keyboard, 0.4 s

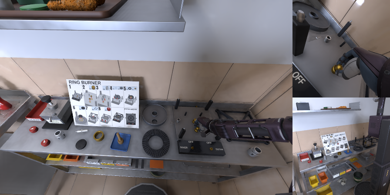R 303 624 323, -1 100 1, -15 -1 99, 12, tips 10 25 104, 20 49 105, 5 50 104, -8 34 48, -18 34 44. Base. Camera 678, 0 74 67, 100 0 0

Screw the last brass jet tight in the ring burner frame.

> d1 f1 s2 e47 x12 thumb 1 1 0 middle 0 -1 -1 ring -1 1 -1 little 0 1 -1
